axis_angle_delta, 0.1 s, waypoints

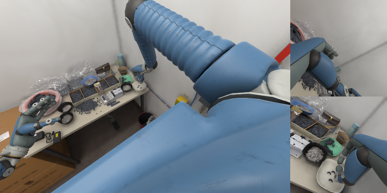R 769 -480 95, 7 0 -100, 100 -1 7, 0, tips 29 59 176, 33 92 179, 11 70 120, -18 65 107. L 682 174 290, 8 -99 13, -100 -8 -3, 154, tips 26 17 196, 37 -167 199, 7 -168 200, -22 -169 194. Camera 85 -46 817, 51 -39 -77, -60 -80 1

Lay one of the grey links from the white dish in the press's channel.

right position: 0.0 0.0 -2.0; rotation: 0.08 -0.99 -0.11 1.0; thumb: 0.0 -0.1 0.0; index: 0.0 0.0 -0.1; middle: 0.0 0.0 0.0; ring: 0.0 0.0 0.0
left position: 0.0 0.0 0.0; rotation: -0.01 -0.94 0.35 0.1
